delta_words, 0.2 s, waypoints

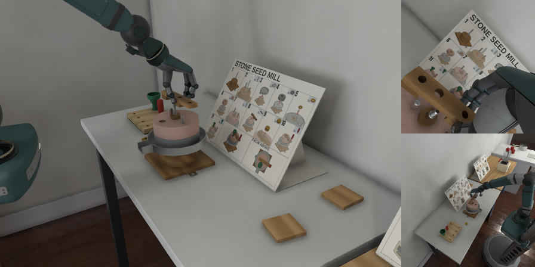R -76 358 1027, 1 100 -1, 87 -1 48, 23, tips 15 27 124, 24 65 125, 6 65 125. Base. Camera 579, -2 42 91, 100 5 0

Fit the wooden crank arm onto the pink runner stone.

R right 2 near 20 cw 2 close 15t501518495i499491498m500491497 B500500500
